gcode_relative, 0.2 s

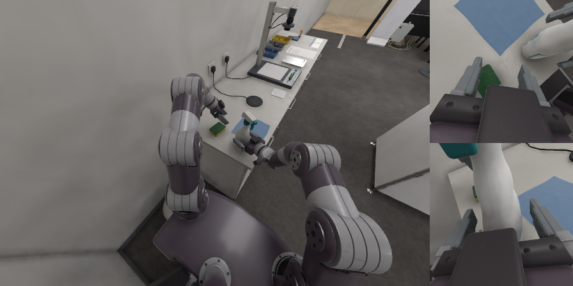R 494 195 97, 40 87 -30, 91 -42 0, 94. L 530 336 137, 37 -43 -82, -77 -64 0, 64. Camera 3 45 726, 48 33 -81, 57 -82 0

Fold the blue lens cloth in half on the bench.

T1 G91 G1 X-12.5 Y-30.1 Z8.4 A-1.2 B0.4 C0.1 S94.0
T2 G91 G1 X6.2 Y-6.7 Z-13.4 A0.5 B0.7 C-2.7 S57.1
